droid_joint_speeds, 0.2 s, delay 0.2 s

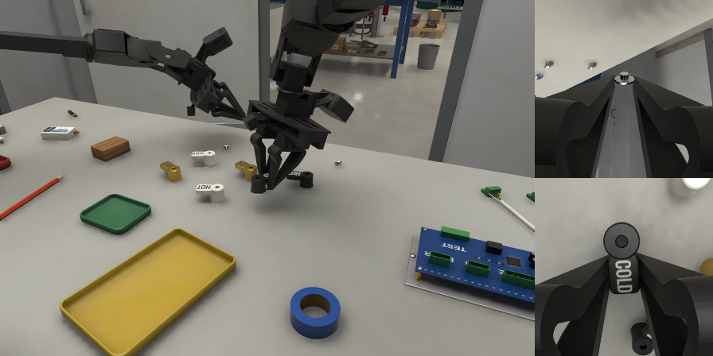R joints 37 27 87 15 70 69, 389 -161 44, -20 15 -97, 62 79 -1, 16. L joints 39 56 45 26 31 -37, 597 -25 60, 44 -65 -62, 85 53 5, 14. Camera -77 -329 331, 81 30 -50, 34 -94 0

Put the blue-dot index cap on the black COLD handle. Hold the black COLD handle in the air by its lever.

[-0.06, 0.02, -0.32, 0.01, 0.11, 0.61, 0.91, 0.06, -0.32, 0.63, 1.98, -0.12, -2.04, 0.96]
